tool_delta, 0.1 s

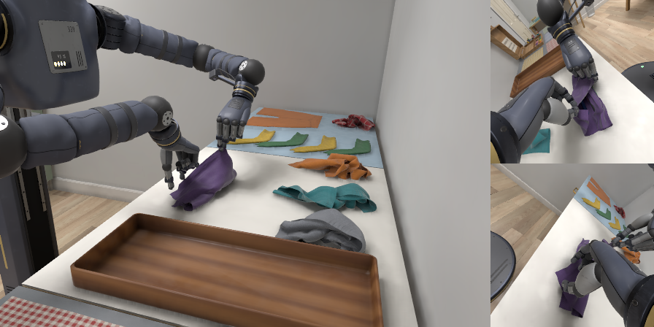R -161 356 846, 1 100 3, 32 -3 95, 27, tips 14 17 124, 15 76 125, 6 43 75, -10 40 66, -21 39 59. L -50 292 931, -14 99 1, 29 4 96, 0, tips 15 -40 123, 17 -54 124, 7 -45 63, -10 -43 56, -22 -41 51. Base. Camera 401, 1 34 94, 100 -4 0

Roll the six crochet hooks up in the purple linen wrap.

R501501512500500500500t500500500i500500500m500500500r500500500l500500499 Lt502489496i502511495m500500500r501500500l501501501 B500500500
